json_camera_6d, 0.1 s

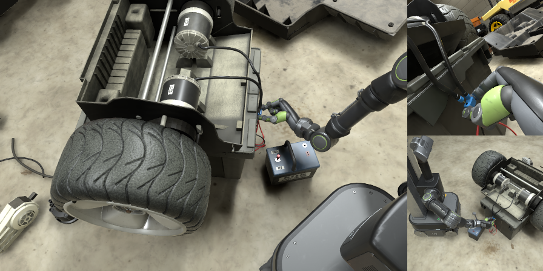R 188 -78 1039, -94 9 34, 7 -90 43, 10, tips 17 30 113, 20 61 112, 7 50 62, -13 48 55, -26 46 51. Camera 1119, -10 -47 -88
{"arm": {"position": [0.188, -0.078, 1.039], "rotation": [-0.346, -0.421, -0.838, 0.066, -0.902, 0.426], "gripper": 0.010, "thumb": [0.017, 0.030, 0.113], "index": [0.020, 0.061, 0.112], "middle": [0.007, 0.050, 0.062], "ring": [-0.013, 0.048, 0.055], "little": [-0.026, 0.046, 0.051]}}

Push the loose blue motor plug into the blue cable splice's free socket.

{"arm": {"position": [0.188, -0.079, 1.038], "rotation": [-0.346, -0.421, -0.839, 0.065, -0.903, 0.426], "gripper": 0.000, "thumb": [0.020, 0.050, 0.106], "index": [0.022, 0.044, 0.106], "middle": [0.007, 0.050, 0.062], "ring": [-0.013, 0.048, 0.055], "little": [-0.026, 0.046, 0.051]}}
